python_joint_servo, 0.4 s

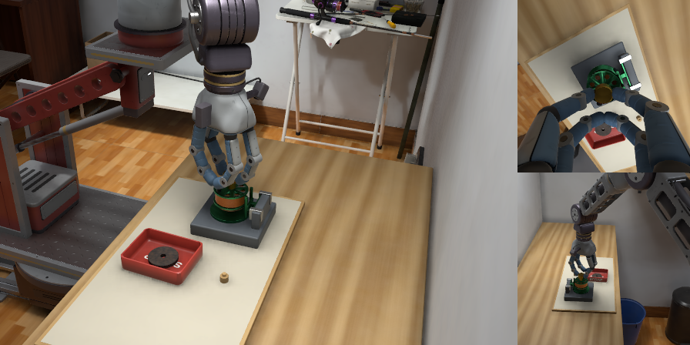R joints 51 49 82 0 49 -30, 674 -511 108, 0 0 -100, 93 -36 0, 21, tips 18 -18 146, 18 18 146, -18 6 143, -18 -5 142. Torso joints 450. Base. Camera 964 -1209 561, -27 82 -51, 94 34 4
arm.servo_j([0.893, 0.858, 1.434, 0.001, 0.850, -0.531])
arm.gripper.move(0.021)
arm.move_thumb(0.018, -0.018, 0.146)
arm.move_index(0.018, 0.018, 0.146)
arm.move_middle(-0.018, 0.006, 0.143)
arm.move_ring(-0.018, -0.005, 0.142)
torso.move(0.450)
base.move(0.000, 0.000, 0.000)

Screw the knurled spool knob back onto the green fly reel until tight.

arm.servo_j([0.894, 0.825, 1.505, 0.001, 0.812, 0.442])
arm.gripper.move(0.006)
arm.move_thumb(0.018, -0.004, 0.141)
arm.move_index(0.018, -0.002, 0.138)
arm.move_middle(-0.018, -0.003, 0.139)
arm.move_ring(-0.018, 0.003, 0.139)
